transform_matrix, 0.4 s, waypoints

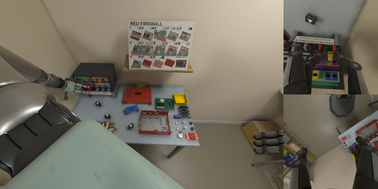R 384 -270 1329, 0 0 -100, 0 100 0, 126, tips 0 -75 145, 23 74 147, 0 74 147, -23 74 147. L 291 760 1064, 42 26 -87, -53 85 -1, 10, tips 0 14 144, 23 -86 142, 0 -14 146, -23 -82 144. Base. Camera 117 45 1656, 53 36 -76, 56 -83 0
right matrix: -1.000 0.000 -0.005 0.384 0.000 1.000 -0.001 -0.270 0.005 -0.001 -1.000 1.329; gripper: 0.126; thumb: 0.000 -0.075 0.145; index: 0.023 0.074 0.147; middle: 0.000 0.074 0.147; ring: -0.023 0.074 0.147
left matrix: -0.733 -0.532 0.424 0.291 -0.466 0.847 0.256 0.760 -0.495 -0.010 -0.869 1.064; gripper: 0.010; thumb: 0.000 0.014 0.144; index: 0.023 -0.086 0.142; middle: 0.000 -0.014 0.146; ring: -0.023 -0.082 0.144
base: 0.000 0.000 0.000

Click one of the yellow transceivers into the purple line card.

right matrix: -1.000 0.000 -0.004 0.384 0.000 1.000 0.000 -0.270 0.004 0.000 -1.000 1.329
left matrix: -0.733 -0.531 0.425 0.300 -0.461 0.847 0.264 0.764 -0.500 -0.002 -0.866 1.063; gripper: 0.000; thumb: 0.000 0.004 0.141; index: 0.023 -0.089 0.140; middle: 0.000 0.002 0.140
